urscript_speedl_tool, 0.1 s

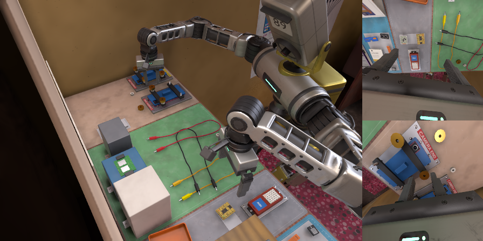R -132 702 935, 0 100 0, -99 0 -16, 38. L 127 577 379, 0 100 0, -28 0 96, 110. Base. Camera 794, 0 71 70, 100 1 0

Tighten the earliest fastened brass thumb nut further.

speedl(in_tool([-0.011, 0.008, 0.044, 0.02, 0.00, -1.03]), a=5) # right
rq_move(166) # right
speedl(in_tool([0.000, 0.000, 0.000, 0.00, 0.00, 0.00]), a=5) # left
rq_move(0) # left
set_base([0.000, 0.000, 0.00])
